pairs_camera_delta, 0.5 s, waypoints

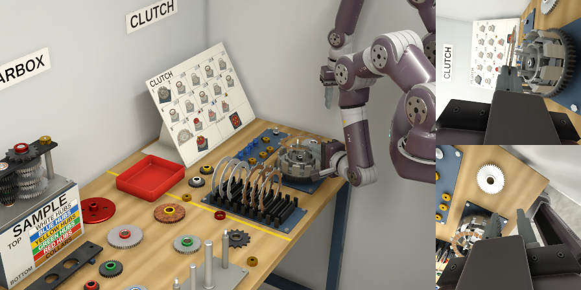R 369 -132 1924, 0 87 50, 99 -7 11, 30. L 279 10 1785, -46 -29 84, 7 93 36, 3. Base. Camera 1019, 0 -87 -50

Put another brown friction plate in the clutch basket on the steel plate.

R: position x=-1 y=+0 z=-1 | L: position x=+1 y=+14 z=+7 rotation rx=+0.0 ry=+0.3 rz=-0.2 grip=-3 | base forward=+0 left=+0 turn_left=+0.0
